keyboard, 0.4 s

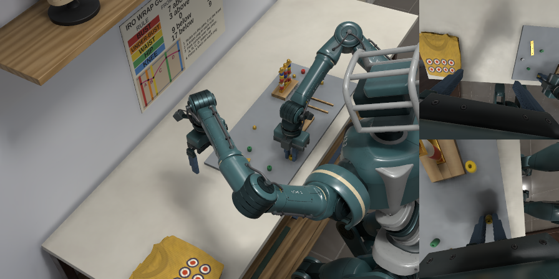R 132 1456 1292, -1 100 0, 83 1 -56, 16. L -121 1202 1086, 0 100 0, 68 0 73, 110. Base. Camera 2289, -7 72 69, 99 10 0

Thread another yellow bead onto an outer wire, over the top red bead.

R> d7 r65 w21 x15
